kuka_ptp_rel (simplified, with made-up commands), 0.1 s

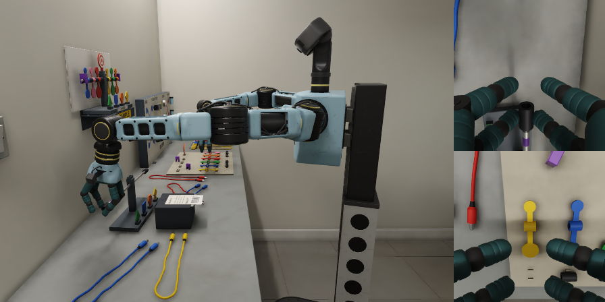R joints 97 31 -103 72 -81 83 -69, 570 -178 99, 0 0 -100, 33 -94 -1, 25, tips 19 -21 109, 19 21 109, -19 21 109, -19 -21 109. L joints 100 62 -107 59 -83 74 11, 570 527 119, 21 3 -98, 94 26 21, 19, tips 19 18 131, 19 -18 131, -19 -17 133, -19 10 132. Torso joints 695. Base. Camera -21 1156 470, 33 -91 -24, -94 -34 0

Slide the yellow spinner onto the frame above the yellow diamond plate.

R: GRIP(25.8)
L: PTP_REL {A1 0.02, A2 -0.06, A3 -0.01, A4 0.63, A5 -0.18, A6 -0.05, A7 0.71}
L: GRIP(19.1)
